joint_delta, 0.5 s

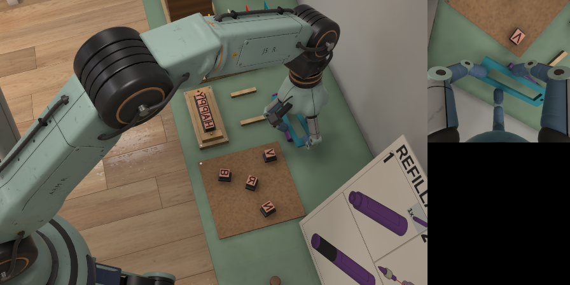R joints -38 35 74 -15 67 -71, 456 323 67, 1 -15 -99, -43 89 -14, 45, tips 0 -29 132, 27 15 133, -27 15 133. Torso joints 178. Base. Camera 403 -239 963, -11 50 -86, 99 11 -7

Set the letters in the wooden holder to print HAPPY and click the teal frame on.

R401420674530485625485t500500500i494499498m505499498
